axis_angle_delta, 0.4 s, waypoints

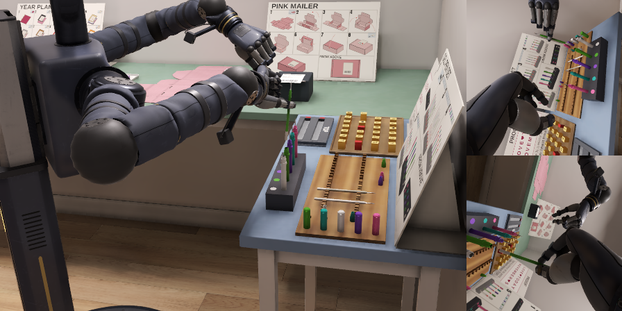R 418 -300 224, 90 1 -43, 1 100 5, 0, tips 15 39 125, 16 55 126, 6 44 67, -10 42 60, -22 40 54. L 490 -79 227, 43 -23 -87, 3 97 -23, 9, tips 15 -30 124, 15 -63 125, 6 -44 74, -10 -40 66, -21 -39 60. Base. Camera -205 -1308 615, 40 83 -39, 89 -45 -5

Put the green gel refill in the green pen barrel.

right position: -0.7 0.5 -0.6; rotation: 0.04 -0.87 0.50 9.3; thumb: 0.1 0.7 -0.2; index: 0.1 -0.6 -0.2; middle: 0.0 0.0 0.1; ring: 0.0 0.0 0.0; little: 0.1 0.0 0.1
left position: 0.0 0.0 0.0; thumb: 0.0 0.0 0.0; index: 0.0 -0.1 0.0; middle: 0.0 0.0 0.0; ring: 0.0 0.0 -0.1; little: 0.1 0.0 -0.1
base: 0.0 0.0 0.0
